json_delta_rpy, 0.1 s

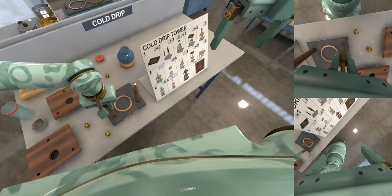R 350 -306 1100, 0 0 -100, -18 -98 0, 110. L 372 101 849, -1 0 -100, -2 100 0, 21. Base. Camera 152 -16 1295, 45 -11 -89, -24 -97 0

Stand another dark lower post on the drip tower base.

{"left": {"position": {"x": 0.0, "y": 0.0, "z": -0.9}, "grip": 0.00}}
